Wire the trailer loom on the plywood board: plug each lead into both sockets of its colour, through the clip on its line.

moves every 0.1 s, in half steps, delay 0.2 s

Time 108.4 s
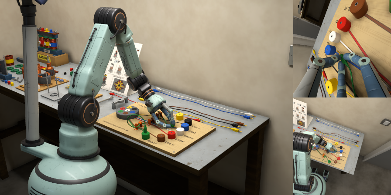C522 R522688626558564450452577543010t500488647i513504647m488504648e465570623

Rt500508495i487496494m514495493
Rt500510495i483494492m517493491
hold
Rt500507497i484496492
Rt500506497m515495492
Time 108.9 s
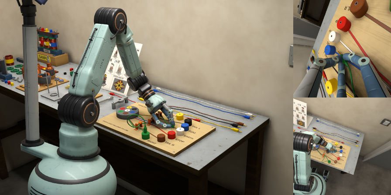C522 R522688626558564450452577543006t500492645i513503646m490503646e465570623

hold
Ri484497492
Rm516495492
hold
R501494498
R501484498498498499500
R502476496496496498500i483497492m517495491
R503474493497494497500t500505497
R505474487495492496500m517496491
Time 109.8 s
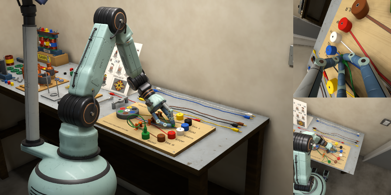C522 R522686626559564450452577541005t500493645i512504646m490504647e464569621

R507478483493490495500i483497491
R508482481494492493500t500504498i483496491
R510486480496494494500t500503499
R512488481497496497500
R512492481497498497500
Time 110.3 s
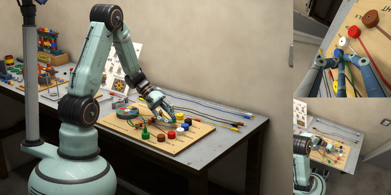C522 R524680622564559452452581535005t500494644i512505647m489504647e462566618

R511494479m518497491
R513492479499500497500m518497490
R510490485500500500500t500502499
R506486490501500503500i482496490
R502480496505498509500m518497490
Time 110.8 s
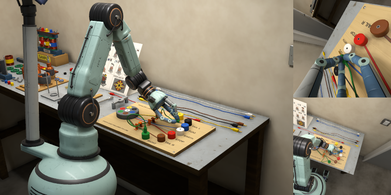C522 R527677617567556452454583532005t500494644i512505647m489504647e462564615

R496476505509498515500
R493474512511498522500t500501499m519497490
R489474521510496530500
R486474529511492537500
R483476532514488540500t500501500
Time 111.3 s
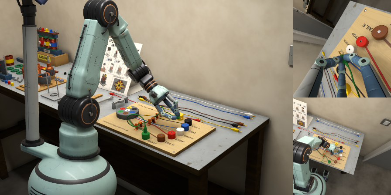C522 R527672618559568457442573537005t500493644i512505647m490505647e456558604

R480478533518482542500
R482478534521480539500i481496490
R484480530523478533500
R485484526524478527500t500501500
R488490519517482518500t501500500
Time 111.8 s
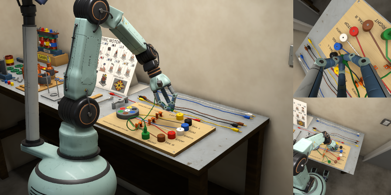C522 R521666626536589474418544536005t500493645i512505646m490505647e451554596

R493492512511488511500
R495496507507494505500
hold
hold
hold
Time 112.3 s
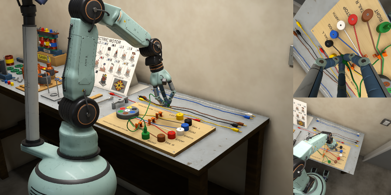C522 R518664631525597492408526528005t500493645i512505646m490505647e448553592

R487500523501490509500
R472498549502480516500
R461498564504476523500
R452498571504472528500
R441500567503470529500
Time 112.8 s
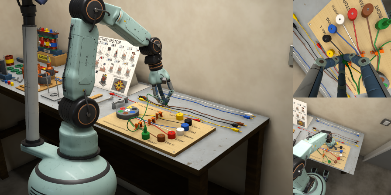C522 R515664637519598494404520522005t500493645i512505646m490505647e449553593

R431504558502468531500
R422506544502470533500
R414508532501472535500
R414504515501472535500
R418498499501472535500
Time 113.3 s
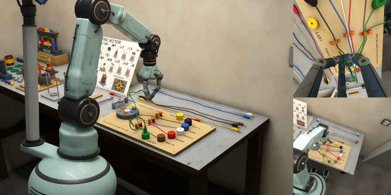C522 R497664653493600498400493494005t500493645i512505646m490505647e453556599

R423492488503472536500
R429490484504474538500
R441500497499476539500
R454516518493478538500i481496489
R467532534491482533500
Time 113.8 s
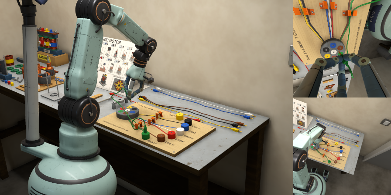C522 R474663653463593494412463469005t500493645i512505646m490505647e453556600

R480540537492488525500
R488540525495492517500
R493534512498496510500
R498526506
R499518502
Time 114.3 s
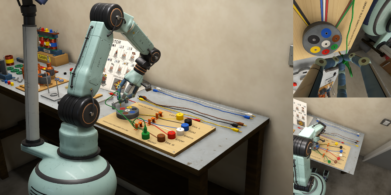C522 R465671660441578480432439460005t500493645i512505646m490505647e464567618

hold
R501502498
hold
hold
hold
